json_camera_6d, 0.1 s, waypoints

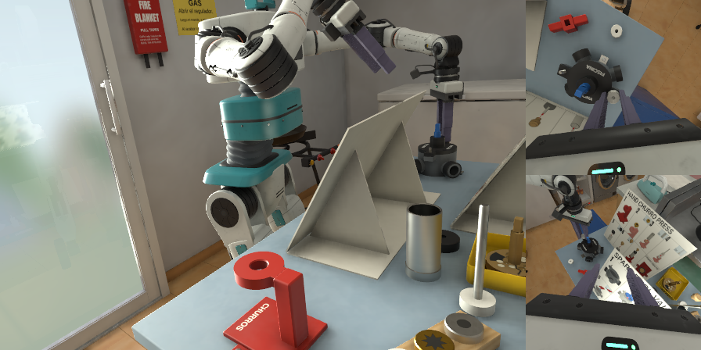R 277 -253 845, 71 65 27, 9 30 -95, 64. L 552 -118 1108, 12 94 31, 11 -32 94, 29. Base. Camera 386, -12 -94 -31
{"right": {"position": [0.277, -0.253, 0.845], "rotation": [0.694, -0.704, -0.151, 0.093, 0.296, -0.951], "gripper": 0.064}, "left": {"position": [0.552, -0.118, 1.108], "rotation": [-0.987, 0.078, 0.139, 0.108, -0.319, 0.942], "gripper": 0.029}, "base": [0.000, 0.000, 0.000]}

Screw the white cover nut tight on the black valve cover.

{"right": {"position": [0.277, -0.254, 0.845], "rotation": [0.686, -0.712, -0.153, 0.099, 0.299, -0.949], "gripper": 0.064}, "left": {"position": [0.552, -0.118, 1.108], "rotation": [-0.831, -0.075, 0.552, 0.544, -0.319, 0.776], "gripper": 0.022}, "base": [0.000, 0.000, 0.000]}
